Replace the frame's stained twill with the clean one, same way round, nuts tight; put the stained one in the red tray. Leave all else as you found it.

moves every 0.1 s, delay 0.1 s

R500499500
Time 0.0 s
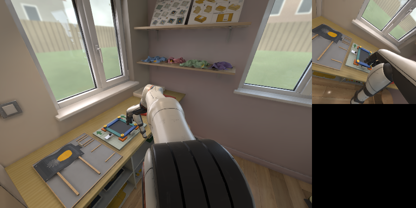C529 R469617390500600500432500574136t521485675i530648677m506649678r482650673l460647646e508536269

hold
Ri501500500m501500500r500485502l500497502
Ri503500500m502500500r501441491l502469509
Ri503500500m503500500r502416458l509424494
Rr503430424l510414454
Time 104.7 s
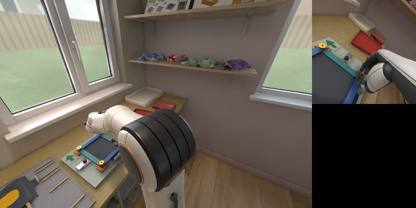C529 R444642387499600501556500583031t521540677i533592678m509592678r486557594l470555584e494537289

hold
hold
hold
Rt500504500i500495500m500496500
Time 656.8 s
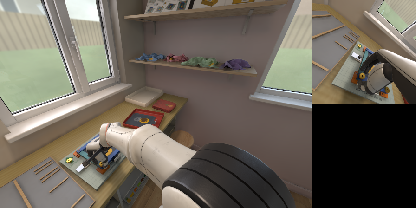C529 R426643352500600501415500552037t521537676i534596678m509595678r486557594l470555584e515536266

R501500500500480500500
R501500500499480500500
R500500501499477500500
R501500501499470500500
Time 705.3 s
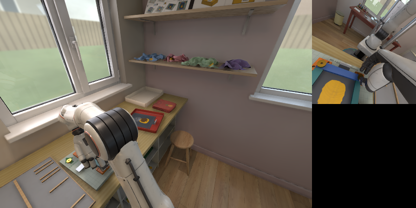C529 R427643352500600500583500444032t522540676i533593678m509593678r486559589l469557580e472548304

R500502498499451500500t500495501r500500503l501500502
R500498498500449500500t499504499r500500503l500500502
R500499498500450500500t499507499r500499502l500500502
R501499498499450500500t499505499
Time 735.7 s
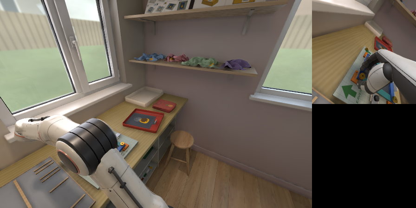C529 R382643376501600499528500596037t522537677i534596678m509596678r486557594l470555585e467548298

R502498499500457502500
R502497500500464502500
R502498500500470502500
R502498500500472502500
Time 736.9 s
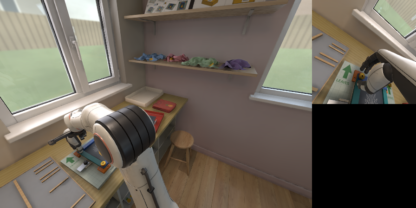C529 R382643376501600501417501555037t522537677i534596678m509596678r486557594l470555585e484541298

R501499500499480501500
R501500500499480501500
R501499500499479501500
R501499500499476501500
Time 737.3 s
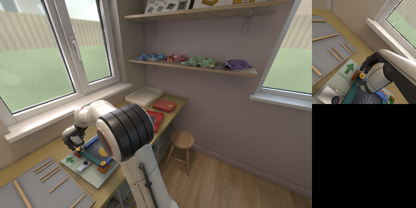C529 R382643376501600501404500527037t522537677i534596678m509596678r486557594l470555585e482543303

R501499501499472501500
R501499501499468500500
R501500500499465500500
R501500500499462500500
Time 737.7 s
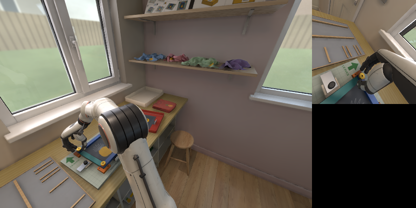C529 R382643376500600501401500483037t522537677i534596678m509596678r486557594l470555585e477549313

R501500500498459500500
R501500500498459500500
R501500500498460499500
R501500500499464499500
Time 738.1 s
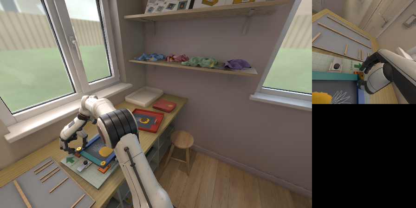C529 R382643376498600501429500429037t522537677i534596678m509596678r486557594l470555585e466564326

R501500500499479499500
hold
hold
R501500499499500499500
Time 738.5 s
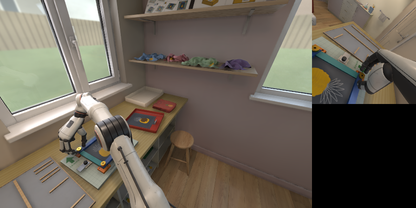C529 R382643376498600501450500413037t522537677i534596678m509596678r486557594l470555585e462570329

hold
hold
Rt500503500i500496500m500497500
Rt500509500i500490500m500492500
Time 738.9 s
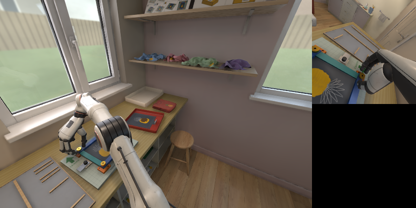C529 R382643376499600500450500413037t522537677i534596678m509596678r486557594l470555585e462571330

Rt500512500i500487500m500488500
Rt500502500i499498500m500499500
Rt500506498i499497499m500498499r500500498l500500498
Rt501513495i499495497m500497497r500500496l501500496
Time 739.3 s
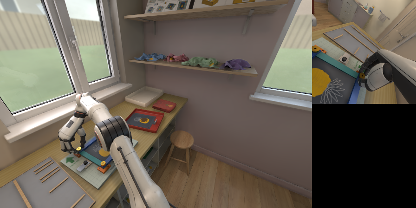C529 R382643376499600500450500413022t522544677i534587679m509588678r486557594l470555585e462571330

Rt501518495i499491497m500492497r500500496l501501496
R501499499t501516495r500500496l501501496
Ri498492497r500500496l501501496
Rt502516495i498491497r500500496
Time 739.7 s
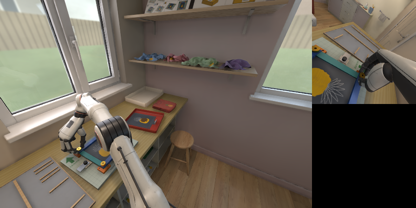C529 R382643376499600500450500413017t522547676i534586678m509585676r486557589l470556580e462571330

R500499499500502500500r500501496l500501497
R500499499500516500500i499492498r499501496l500501497
R501499499500531500500
R501498499500538500500r499501496l500501497
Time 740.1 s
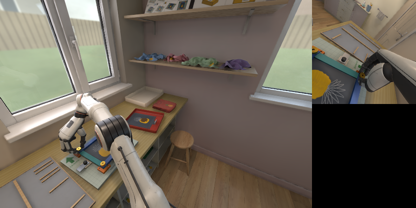C529 R382643376500600500437500422017t521547676i534585678m509585676r486558583l470558575e466564326

R501498499501541501500
R501498499501543501500
R501498499501541501500m499494498r500502499l500501499
R501498499502540501500
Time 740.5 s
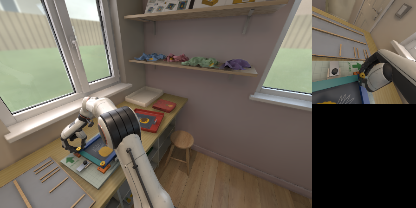C529 R382643376501600499406501466017t520548676i534585678m509585677r486558580l469559573e474552317

R501498499502535501500
R501498499502529501500r500502499
R501498500502525501500t504517495i498491497
R501498500502524500500
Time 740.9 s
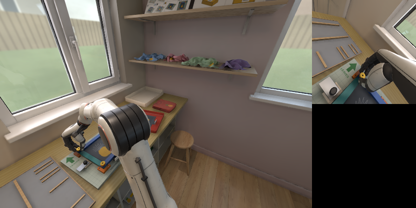C529 R382643376500600499402500518016t521548676i534585678m508585677r486560580l469560572e481544305

R501498500501523500500
R500498499501521500500
R500498499501519500500
R500498499501518500500
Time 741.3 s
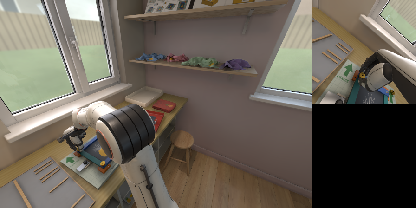C529 R382643376500600499414500551016t521548676i534585678m508585677r486561579l469560572e484542299

R501498500501518499500
R501498500501519499500
R500498500501520499500
R500498499501521499500
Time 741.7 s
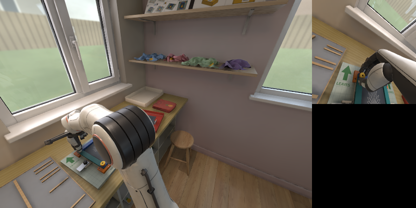C529 R382643376500600499434500575016t521548676i534585678m508585677r486561579l469560572e483541295

R501498499501521499500
R501498500501521500500
R501498501501527499500
R501498500501535499500
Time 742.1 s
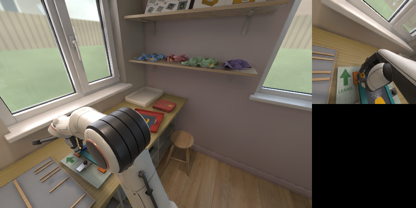C529 R382643376499600500462500593016t521548676i534585678m508585677r486561579l469560572e479542294

R500499500501541499500
R500499501500544499500
R501498501500545498500
R501498500500545498500
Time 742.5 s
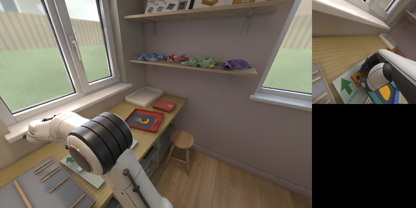C529 R382643376499600500524500597016t521548676i534585678m508585677r486561579l469560572e465549298

R501499499500544498500
R501500500500540499500t504516495m500493497
R502500500499538499500
R502499501499534499500
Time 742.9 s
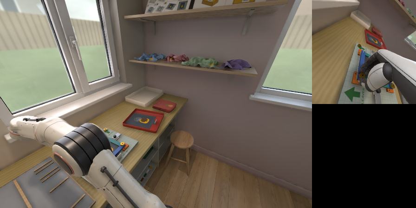C529 R382643376499600501572500569016t521548676i534585678m508585677r486561579l469560572e453560304

R502499501499522499500
hold
hold
R502498500500500500500
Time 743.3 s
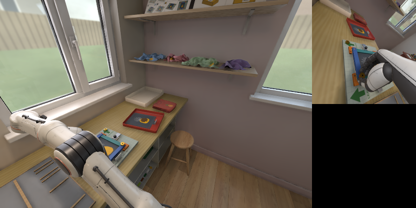C529 R382643376500600500591500542016t522548676i534585678m508584677r486561579l469560572e445571309

hold
Rt502513496i498493498m500495498
Rt501505499i499497499m500498499
Rt500499500i500501500m500501500
Rt500499500
Rt500499500i500502500m500502500
R501499500t500499500i500502500m500503500
Rt500496500i500506500m500506500r500499501l500499501
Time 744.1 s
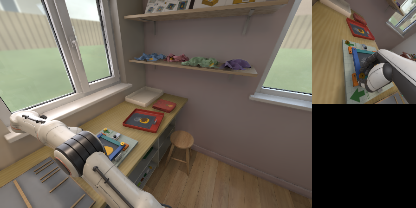C529 R382643376500600500591500541022t522544676i534588678m508587677r486561579l469560572e445571310

Rt500492500i500507500m500508501r500498506l501497504
Rt500494500i500506500r500498505l502496506
Rr500498509l501498507
Rm500502500r500500506
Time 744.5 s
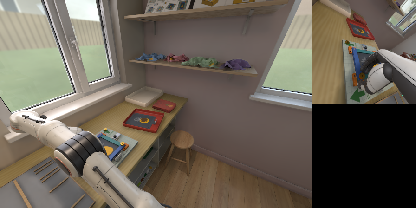C529 R382643376501600500591500541036t522538676i534595678m508594678r486559585l470556577e445571310

Rr499501505l500500503
Rr500500503l501500502
R501499500500495500500l501500502
R501499500500488500500r500499502l501500503
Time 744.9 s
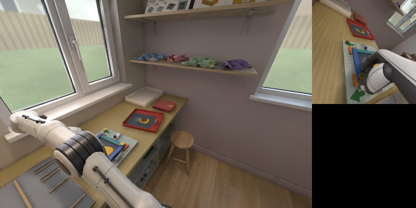C529 R382643376501600500590499544037t522538676i534595678m508596678r486559592l470556582e445570309

R501498499500478500500r500499502
R502498499500468501500
R502498499500462501500r500499501
R501498500500460501500
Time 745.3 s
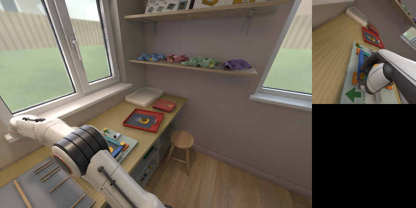C529 R382643376501600500568500574037t522538676i534595678m508596678r486558593l470556584e452561304

R501498500500458501500
R502498499500457501500
R502498499501456502500
R501498499501458502500
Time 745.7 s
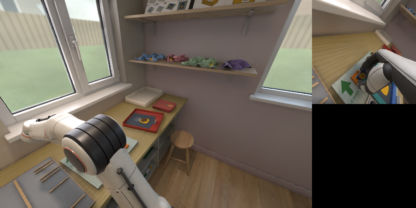C529 R382643376502600499510500599037t522538676i534595678m508596678r486557594l470556584e467548297

R502497500500464502500
R502498500500469501500
R502498500500472501500
R502498501500475502500
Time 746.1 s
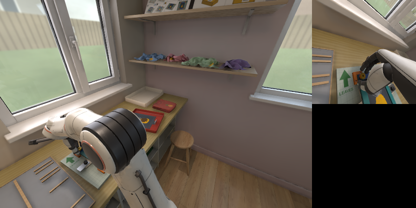C529 R382643376502600500458501591037t522538676i534595678m508596678r486557594l470556584e479542295

R502498502500478502500
R502498501500480501500
R502498501500481501500
R502499501499482501500
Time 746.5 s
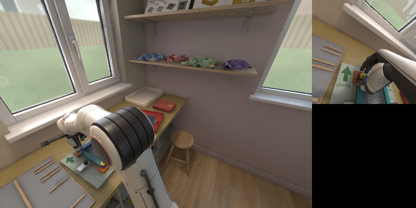C529 R382643376501600501428500569037t522538676i534595678m508596678r486557594l470556584e483541296

R502499501499481501500
R501499501499481501500
R502499501499480501500
R501499500499480501500
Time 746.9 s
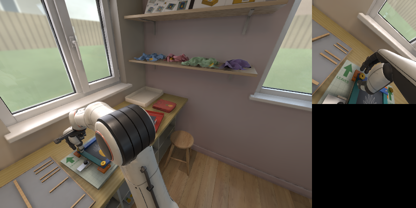C529 R382643376501600501412500548037t522538676i534595678m508596678r486557594l470556584e484541298

R501499500500480501500
R501499500500479501500
R501499500499476500500
R501499501499471500500
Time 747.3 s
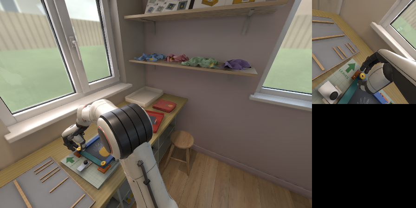C529 R382643376500600501402500518037t522538676i534595678m508596678r486557594l470556584e482543303

R501499501498468501500
R501499500498465500500
R501500500499461500500
R501500500499459500500
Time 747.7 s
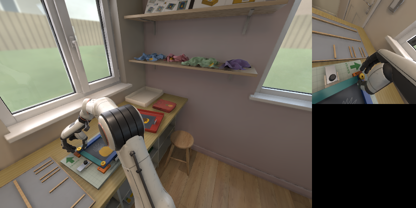C529 R382643376499600502408500460037t522538676i534595678m508596678r486557594l470556584e474552317

R501500500498459499500
R501500500498461499500
R501501500498466499500
R501500500499480499500
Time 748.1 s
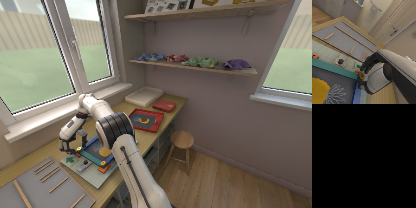C529 R382643376498600501446500416037t522538676i534595678m508596678r486557594l470556584e463568328

hold
R501499499499499499500
R501500499499500499500
hold
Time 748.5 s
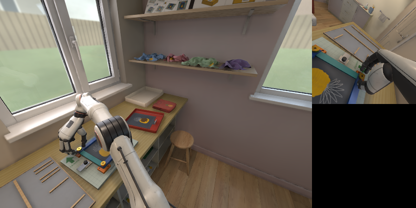C529 R382643376499600500451499413037t522538676i534595678m508596678r486557594l470556584e462570330

Rt500502500i500497500m501498500
Rt500508500i500491500m501492500
R501500500t500511500i500488500m500489500
Rt500510500i500493500m500489500
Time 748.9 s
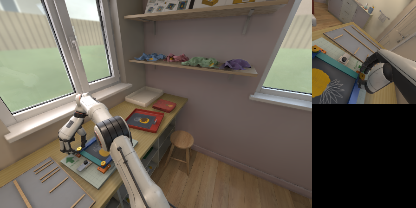C529 R382643376500600500450500413027t522542676i534590678m509591678r486557594l470556584e462571330

Rt500497500i500495500m500495500
Rt500500499i500498499m500501500
Rt500508497i499495498m500498498r500500498l500500498
Rt501518496i499494498m499496498r500500496l500500496
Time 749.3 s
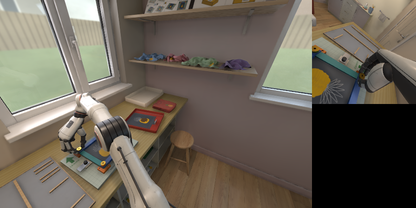C529 R382643376500600500450500413020t522544676i534584678m509585677r486557593l470556584e462571330

Rt501514497r500500496l501501496
Rt501510498i499495499r500500496l501501496
R501499499t502511497i498493498m500495498r500500496l501501496
Rr500500496
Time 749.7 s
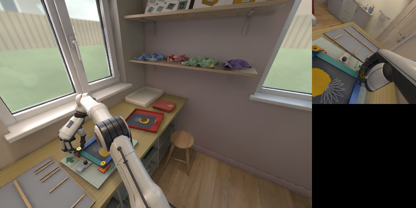C529 R382643376500600500450500413017t521547676i534585678m508584677r486557589l470557579e462571330

R501499499500503500500t502512497r500501496l500501497
R501499499500517500500r500501496l500501497
R501499499500532500500t502513496r500501496l500501497
R501499500501539501500t502514496i499492497m500495498r499501496l500501497
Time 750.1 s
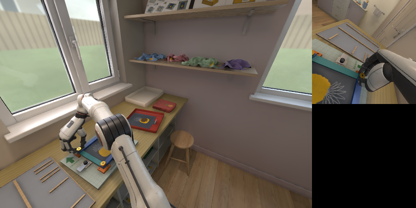C529 R382643376500600500436500423017t521546676i534585678m509584677r486558583l470558575e464567328

R501498500501542501500t502516495i499491497
R501498499501542501500t502517495m500494497r499502498l500501498
R501498499501541501500i498491497l500501499
R501498499502539501500r500502499
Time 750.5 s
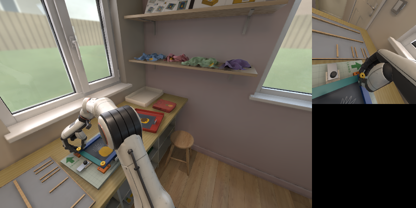C529 R382643376501600499402501482016t521547676i534584678m509584677r486559580l469559572e477549313

R501498499502535501500
R501498499502529501500
R501498500502525501500
R501498499501523500500
